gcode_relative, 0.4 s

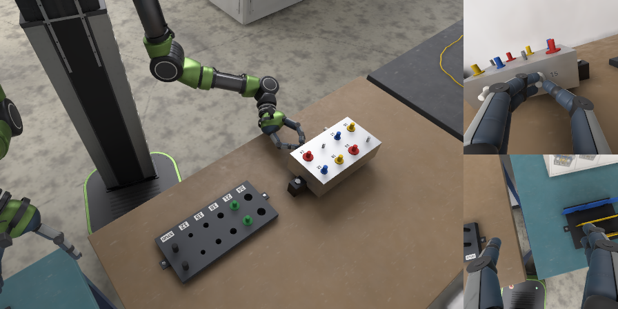R 645 -136 204, 53 2 -85, 14 -99 6, 126, tips 0 -75 146, 12 74 147, -12 74 147. L 426 578 63, 94 33 -2, 30 -88 -38, 5, tips 0 11 145, 12 -10 146, -12 -11 146. Base. Camera 1017 153 896, -58 20 -79, 33 94 0

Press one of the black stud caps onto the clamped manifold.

T1 G91 G1 X-0.4 Y0.1 Z0.3
T2 G91 G1 X-3.9 Y-33.6 Z56.4 A-7.8 B8.1 C4.5 S25.1
T2 M100 (thumb) 0.0 4.9 0.3
T2 M100 (index) 0.0 -3.4 -0.1
T2 M100 (middle) 0.0 -2.9 0.0
